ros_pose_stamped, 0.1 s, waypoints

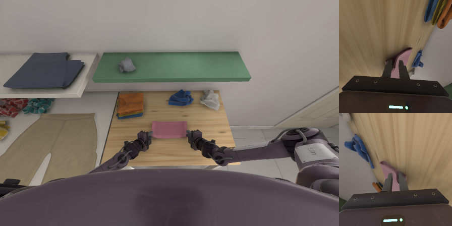R 443 -124 29, 69 37 -62, -67 -1 -74, 16. L 436 118 29, 69 -37 -62, 67 0 74, 18. Base. Head 0 58. Camera 123 0 801, 53 0 -85, 0 -100 0
right_pose: {position: {x: 0.4426, y: -0.1241, z: 0.0287}, orientation: {x: -0.690, y: 0.579, z: -0.162, w: 0.403}}
right_gripper: {position: 0.0163}
left_pose: {position: {x: 0.4358, y: 0.1183, z: 0.0290}, orientation: {x: 0.688, y: 0.581, z: 0.161, w: 0.405}}
left_gripper: {position: 0.0180}
base: {forward: 0.0000, left: 0.0000, turn_left: 0.000}
head: {pan: -0.001, tilt: 1.013}

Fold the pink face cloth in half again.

right_pose: {position: {x: 0.4198, y: -0.1299, z: 0.0305}, orientation: {x: -0.691, y: 0.578, z: -0.161, w: 0.403}}
right_gripper: {position: 0.0223}
left_pose: {position: {x: 0.4140, y: 0.1229, z: 0.0317}, orientation: {x: 0.688, y: 0.579, z: 0.161, w: 0.407}}
left_gripper: {position: 0.0220}
base: {forward: 0.0000, left: 0.0003, turn_left: 0.000}
head: {pan: -0.005, tilt: 1.013}
